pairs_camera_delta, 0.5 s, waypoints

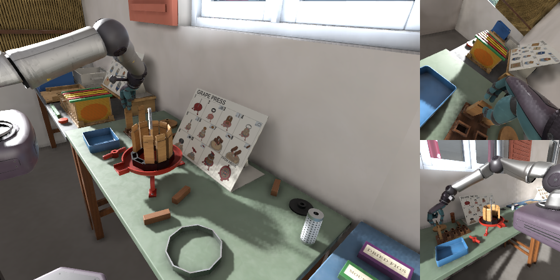R -408 -165 1203, -8 87 49, -64 -42 64, 17, tips 15 31 124, 24 63 126, 6 63 125, -10 40 66, -22 39 60. Base. Camera 569, 5 -89 -46

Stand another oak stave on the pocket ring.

position x=+0 y=+10 z=+5 grip=-16 thumb thumb_x=+0 thumb_y=+7 thumb_z=+0 index index_x=+0 index_y=-11 index_z=-1 middle middle_x=+0 middle_y=-10 middle_z=+0 ring ring_x=+0 ring_y=+0 ring_z=+0 little little_x=+0 little_y=+0 little_z=+0 | base forward=+0 left=+0 turn_left=+0.0
